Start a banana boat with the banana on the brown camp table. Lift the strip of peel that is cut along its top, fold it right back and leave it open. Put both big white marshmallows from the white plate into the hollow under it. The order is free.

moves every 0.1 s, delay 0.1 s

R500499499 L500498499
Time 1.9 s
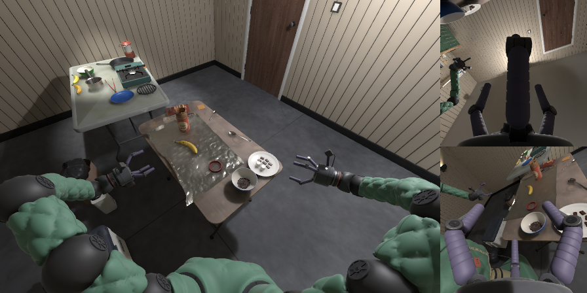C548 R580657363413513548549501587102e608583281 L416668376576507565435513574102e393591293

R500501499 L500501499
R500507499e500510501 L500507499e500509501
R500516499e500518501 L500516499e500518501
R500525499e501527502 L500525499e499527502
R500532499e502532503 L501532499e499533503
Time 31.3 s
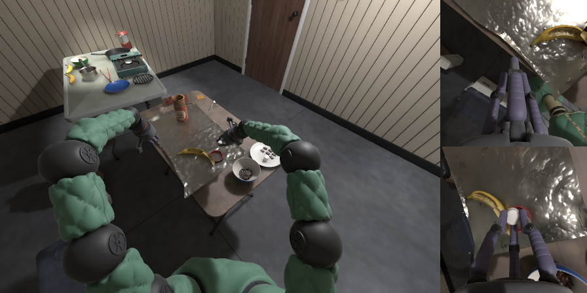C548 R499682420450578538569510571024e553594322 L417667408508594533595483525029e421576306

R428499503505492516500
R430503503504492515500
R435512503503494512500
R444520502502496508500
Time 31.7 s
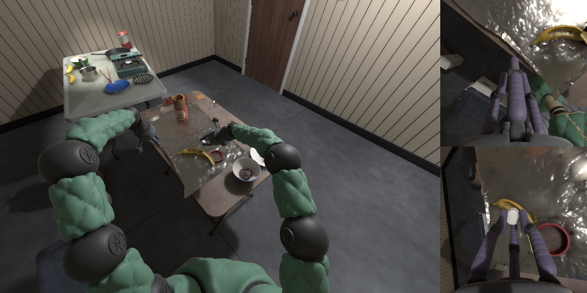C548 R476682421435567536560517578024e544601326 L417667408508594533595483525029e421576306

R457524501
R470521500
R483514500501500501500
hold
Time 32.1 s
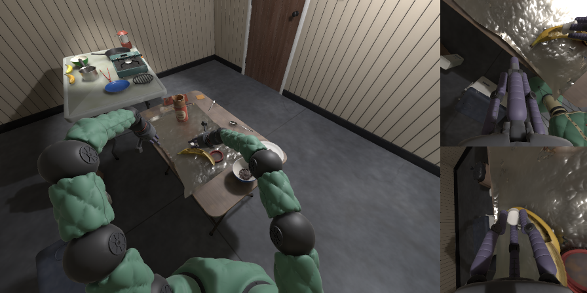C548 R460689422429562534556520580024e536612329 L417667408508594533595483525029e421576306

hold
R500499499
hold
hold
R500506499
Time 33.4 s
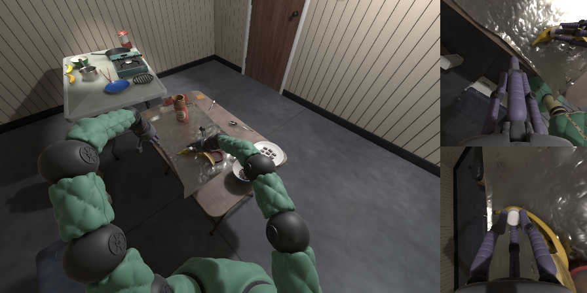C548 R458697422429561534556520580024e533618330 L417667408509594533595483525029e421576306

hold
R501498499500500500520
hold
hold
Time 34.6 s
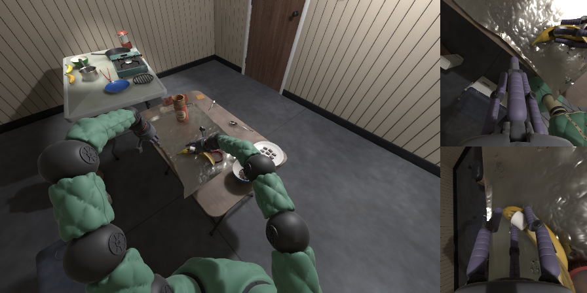C548 R458697422429561534556520580044e533618330 L417667408509594533595483525029e421576306

R512477493
R520467491
R527465489500500499500
R539471487499501495500
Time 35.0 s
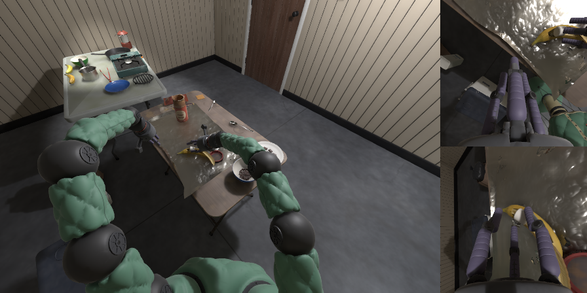C548 R461691420429561535556520580044e536613329 L417667408509594533595483525029e421576306

R552477487499501491500
R564483487498502488500
R570487487498502486500
R572489486498503486500
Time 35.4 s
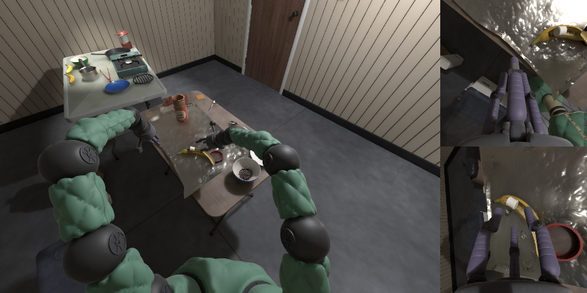C548 R477684417435568535559515579044e545601325 L417667408509594533595483525029e421576306

R573490486498503485500
R574491486497503485500
R574492487497503485500
R574492487497503485500
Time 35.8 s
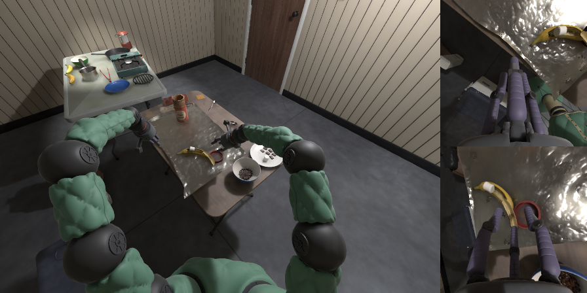C548 R500681413448577536563507577044e555591320 L417667408509594533595483525029e421576306

R574493487498503486500
R575494487498502486500
R575495487498502486500
R575496487497502486500
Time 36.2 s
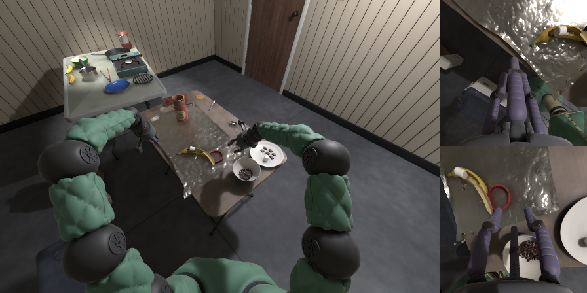C548 R523680409461585535566499575044e564584314 L417667408509594533595483525029e421577306

R575497487497503486500
R575497487498503487500
R575499486498503487500
R574501487498503487500
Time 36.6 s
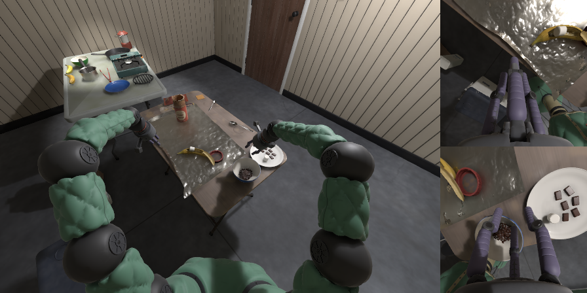C548 R546679405474590534568491573044e572581309 L417667408509594533595483525029e421577306

R570507490498503488500
R556520497498502490500
R538533504499501493500
R519537508499501495500
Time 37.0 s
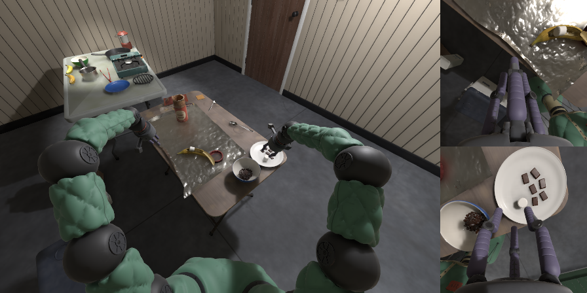C548 R567682403486593533568485572044e579581306 L417667408508594533595483525029e421577306

R507533509
R502520506
hold
hold
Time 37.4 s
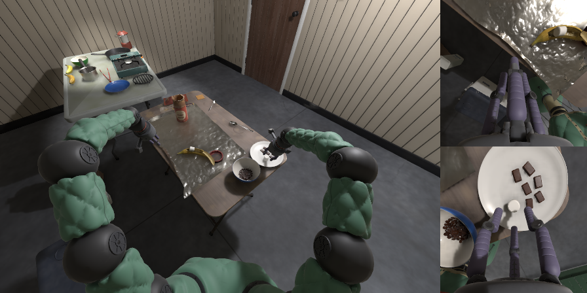C548 R570692406489594532568483571044e580588311 L417667408508594533595483525029e421576306

hold
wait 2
R498510503
R496520507
R496527509
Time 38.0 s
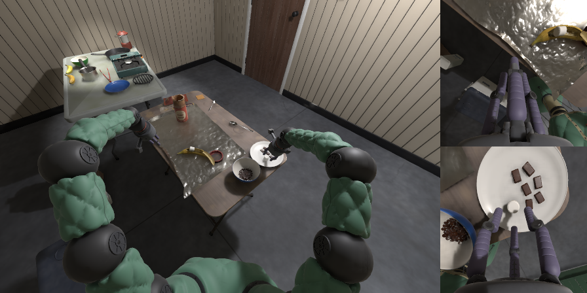C548 R570693406490594533568483571044e580589312 L417667408508594533595483525029e421577306

R497525508
R498516505
hold
hold
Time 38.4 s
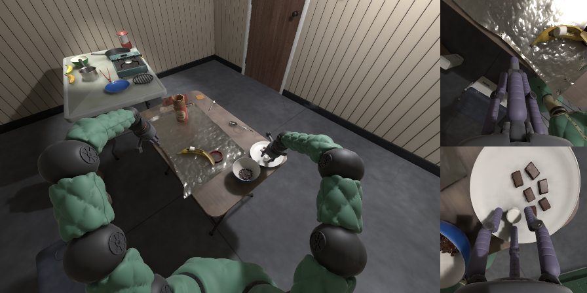C548 R568701409490594532568483571044e579595316 L417667408508594533595483525029e421576306

R500499500501500500503
hold
hold
hold
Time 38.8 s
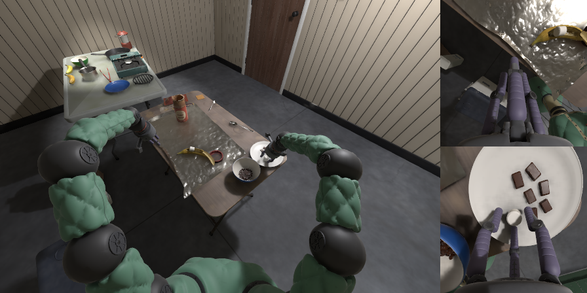C548 R568702409490594533568483571044e579595317 L417667408508594533595483525029e421576306

hold
hold
R500498499500499500477
hold
hold
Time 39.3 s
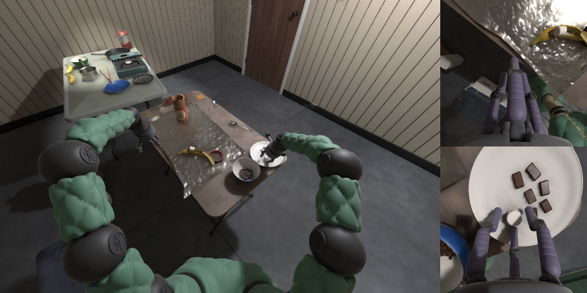C548 R568702409490594533568483571047e579595317 L417667408508594533595483525029e421576306

hold
hold
hold
hold
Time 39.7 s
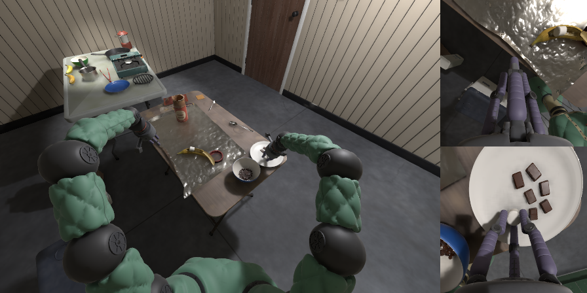C548 R568702409489594533567483572025e579595317 L417667408508594533595483525029e421576306

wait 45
R499484499
R496470499
R492454500500501501500
R485449501500501502500
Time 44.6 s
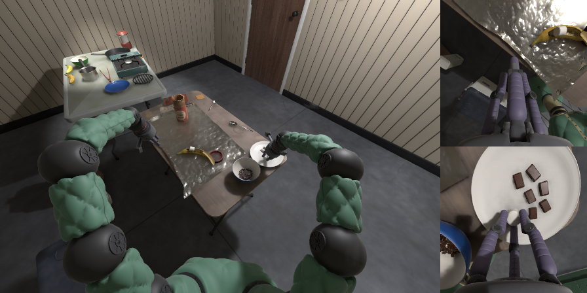C548 R568699409489594533567483572024e578593316 L417667408508594533595483525029e421576306

R471454502501500506500
R455464504502500509500
R440477506503500513500
R430488507503500516500
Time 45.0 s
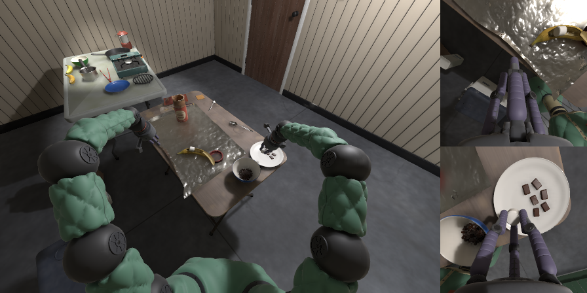C548 R560685410485593534569485571024e575586312 L417667408508594533595483525029e421576306

R425494508504500517500
R424497508504500518500
R424497508504500518500
R424498508504500518500
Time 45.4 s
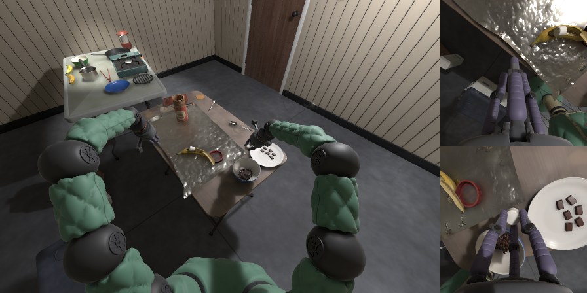C548 R537682413470588537570494571024e569586314 L417667408508594533595483525029e421577306

R424498508504501518500
R424498508504501518500
R425497508505501518500
R425497508505500518500
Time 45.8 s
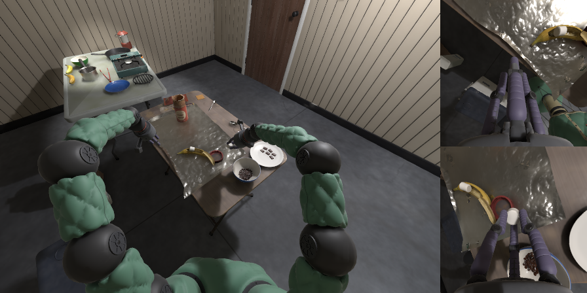C548 R513682416454579540571505570024e561589318 L417667408508594533595483525029e421576306

R425498509505500518500
R426502508504500517500e468525516
R431511508503500513500
R439519506503500510500
